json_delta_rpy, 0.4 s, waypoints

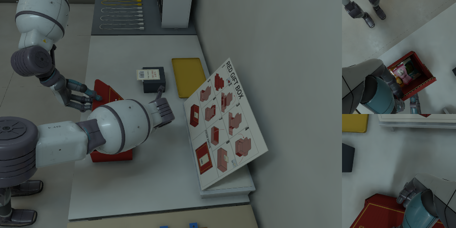R 755 -46 105, -74 49 -45, 51 -2 -86, 60, tips 22 18 153, 29 97 154, 6 98 155. L 629 -48 242, 91 -2 -42, 42 -2 91, 0, tips 21 -47 152, 28 -67 154, 6 -68 155. Base. Camera 768 -699 953, 14 62 -77, 99 -13 8

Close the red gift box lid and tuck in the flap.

{"right": {"position": {"x": -1.1, "y": -0.1, "z": -0.5}, "rotation": {"roll": -0.1, "pitch": 0.0, "yaw": -0.1}, "thumb": {"thumb_x": -0.5, "thumb_y": 0.0, "thumb_z": 0.0}, "index": {"index_x": 0.0, "index_y": 0.2, "index_z": 0.0}, "middle": {"middle_x": 0.7, "middle_y": -0.4, "middle_z": 0.0}}, "left": {"position": {"x": -12.4, "y": 0.6, "z": -17.9}, "rotation": {"roll": -0.5, "pitch": -20.3, "yaw": 0.0}, "thumb": {"thumb_x": 3.4, "thumb_y": -28.6, "thumb_z": -12.1}, "index": {"index_x": 0.2, "index_y": 18.9, "index_z": -8.8}, "middle": {"middle_x": 0.8, "middle_y": 11.7, "middle_z": -5.8}}, "base": {"forward": 0.1, "left": 0.0, "turn_left": 0.0}}
